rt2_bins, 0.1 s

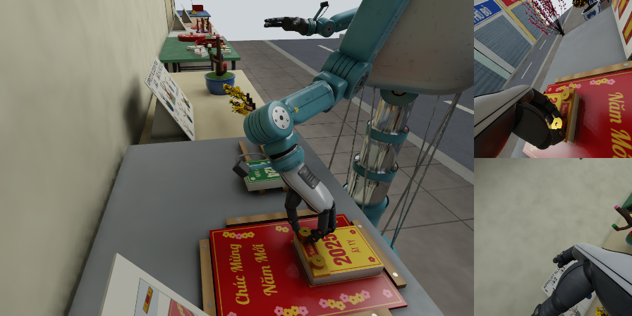R 464 -94 340, 7 100 3, 100 -7 1, 96, tips 15 -12 123, 21 106 124, 4 106 125. L 66 568 58, 0 -1 -100, 100 -2 0, 18, tips 15 -31 124, 24 -64 125, 6 -63 124. Base. Camera -23 948 459, 46 -71 -54, -84 -55 0

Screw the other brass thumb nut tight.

0 128 128 128 128 128 128 0 128 128 128 128 128 128 128 128 128 128 129 128 128 128 87 248 128 126 127 128 129 128 128 129 128 128 128 128
